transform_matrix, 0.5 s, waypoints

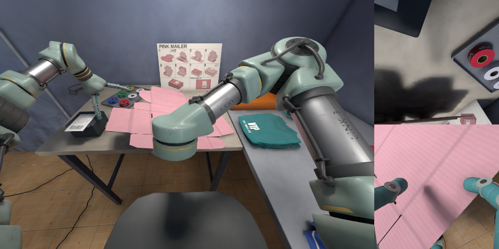R 411 52 947, 62 14 -77, -76 -14 -63, 84, tips 0 -51 146, 43 23 147, -44 26 146. L 665 373 953, 24 -19 -95, 59 81 -2, 142, tips 0 109 127, 96 -55 129, -96 -55 129. Base. Camera 110 0 1294, 74 -2 -67, -2 -100 0
right matrix: 0.203 -0.761 0.617 0.411 -0.979 -0.144 0.145 0.052 -0.021 -0.633 -0.774 0.947; gripper: 0.084; thumb: 0.000 -0.051 0.146; index: 0.043 0.023 0.147; middle: -0.044 0.026 0.146
left matrix: -0.775 0.586 0.237 0.665 0.554 0.810 -0.192 0.373 -0.305 -0.018 -0.952 0.953; gripper: 0.142; thumb: 0.000 0.109 0.127; index: 0.096 -0.055 0.129; middle: -0.096 -0.055 0.129
base: 0.000 0.000 0.000

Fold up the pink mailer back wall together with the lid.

right matrix: 0.196 -0.786 0.586 0.414 -0.963 -0.042 0.266 0.037 -0.184 -0.616 -0.766 0.976; index: 0.043 0.029 0.147; middle: -0.042 0.022 0.147
left matrix: -0.775 0.586 0.237 0.665 0.554 0.810 -0.192 0.374 -0.304 -0.018 -0.952 0.953; index: 0.095 -0.055 0.129
